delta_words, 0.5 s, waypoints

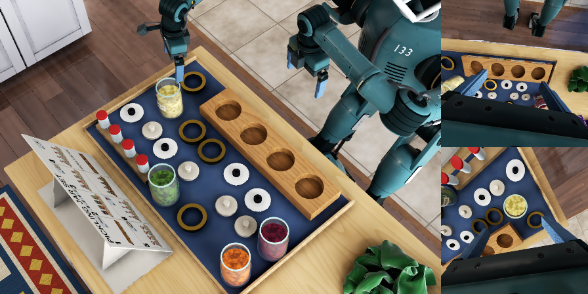R -168 1266 1123, -9 100 -3, -32 0 95, 110. L 194 1176 982, 0 100 0, 54 0 -84, 110. Base. Camera 1497, -2 84 55, 100 2 0

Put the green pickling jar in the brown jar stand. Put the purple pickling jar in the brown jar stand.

R left 2 down 2 near 19 tipnear 2 ccw 2 tipleft 3 close 6 L left 5 down 4 near 19 ccw 12 close 7 B500500500
